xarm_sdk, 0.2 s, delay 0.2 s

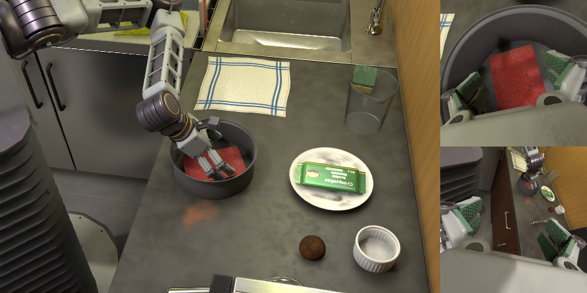R 462 -66 282, -25 80 -55, 87 43 24, 112. L 385 512 33, 20 55 -81, 94 -34 0, 112. Camera 1047 56 894, -58 40 -71, 58 82 -1
right.set_servo_cartesian([462.0, -66.1, 282.2, 156.8, -53.2, 135.3])
right.set_gripper_position(849)
left.set_servo_cartesian([385.4, 511.7, 32.8, 179.8, -36.0, 70.1])
left.set_gripper_position(850)

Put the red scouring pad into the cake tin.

right.set_servo_cartesian([462.1, -66.2, 282.1, 156.7, -53.2, 135.4])
left.set_servo_cartesian([383.7, 508.4, 99.3, 179.8, -36.0, 70.0])
